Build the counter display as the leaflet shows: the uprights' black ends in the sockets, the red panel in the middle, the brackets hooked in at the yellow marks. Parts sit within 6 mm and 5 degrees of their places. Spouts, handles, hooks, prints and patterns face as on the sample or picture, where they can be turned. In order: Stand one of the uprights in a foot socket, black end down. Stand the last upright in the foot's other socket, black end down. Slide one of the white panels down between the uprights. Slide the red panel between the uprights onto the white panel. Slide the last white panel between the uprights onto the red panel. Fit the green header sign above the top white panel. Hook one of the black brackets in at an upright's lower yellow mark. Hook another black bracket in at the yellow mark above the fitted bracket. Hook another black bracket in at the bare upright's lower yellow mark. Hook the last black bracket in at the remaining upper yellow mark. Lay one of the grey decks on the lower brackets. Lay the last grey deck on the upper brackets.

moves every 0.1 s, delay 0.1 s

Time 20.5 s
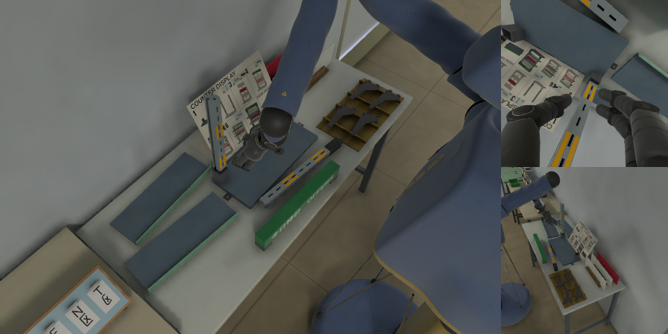C555 R491785470467585541470531410042t500467677i515532678m485532678e554640507

R514511502500490482500
R517513504499489483500
R518515506499489483500
R520517508499489483500
R521519509499489483500e498510503
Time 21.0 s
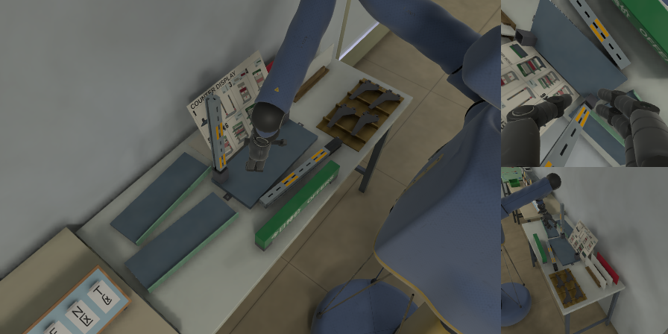C555 R500792472488593536499536407042t500467677i515532678m485532678e554643510

R523521510499490483500
R525521510499490483500
R528523512498489482500
R529523513498489483500
R532525514498490483500
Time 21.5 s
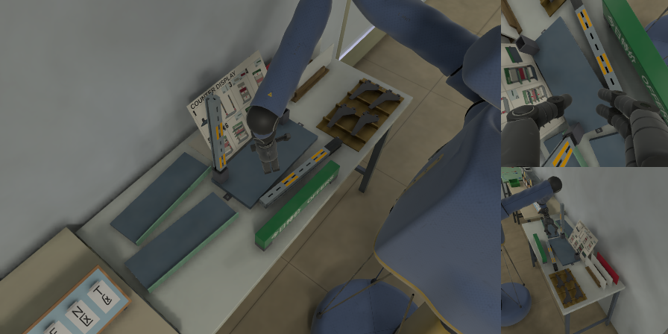C555 R513803477510594533528529408042t500467677i515532678m485532678e553649512

R533525513498490483500e493520499
R534526514498490482500e490521495
R536526514499490482500
R537527514499490482500
R538527514499491482500
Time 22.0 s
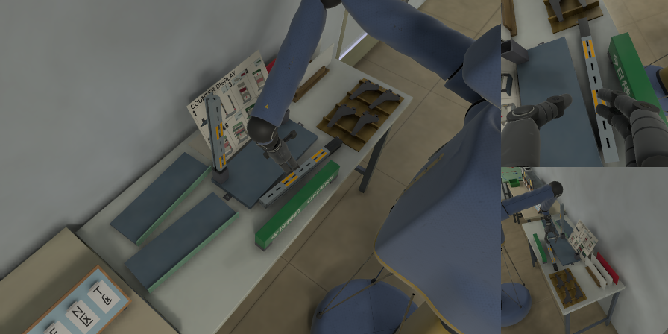C555 R531817486533588533551513415042t500467677i515532678m485532678e549659511

R540527514499491482500
R538525513499492483500
R524515508499495489500
R509505503
hold
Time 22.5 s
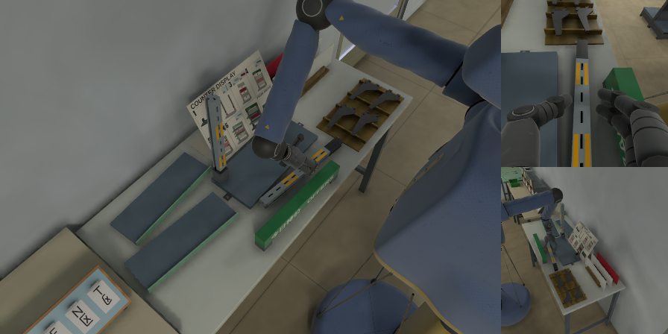C555 R550830493552577537564494423042t500467677i515532678m485532678e545674508

hold
hold
hold
R499498499
hold
hold
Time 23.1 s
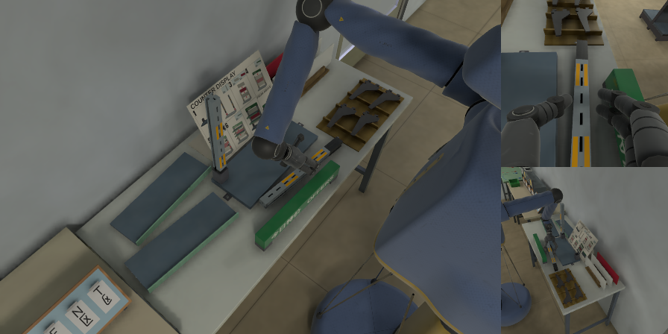C555 R550830493552577537564494423042t500467677i515532678m485532678e545674508

hold
R499509499e495509493
R497519498e493519491
R498523498
R498521498
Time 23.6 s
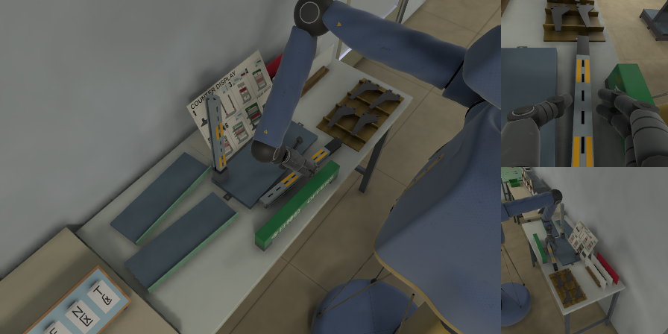C555 R549835493552577537564494423042t500467677i515532678m485532678e543677506

R500516499
R500510499501500500500t500505500i500496500m500496500
R501504499i500495500m500495500
R501502498t500506500i500495500
Rt500506500i500495500m500495500
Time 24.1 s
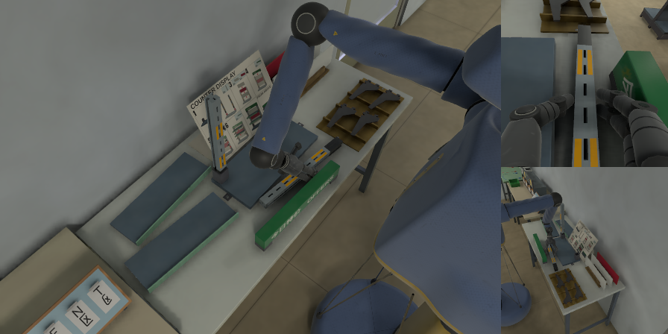C555 R549842493553576538564494423035t500471677i515529678m485528678e542685505

Rt500502500i500495500m500495500
Ri500499500m500500501
R500499499t500510497i500493498m500494498
R500496499t500519492i500487495m500487495
R500483500500500501500t500526489i500481493m500481493
R500469501500501503500
R499462504499504509500e520459525
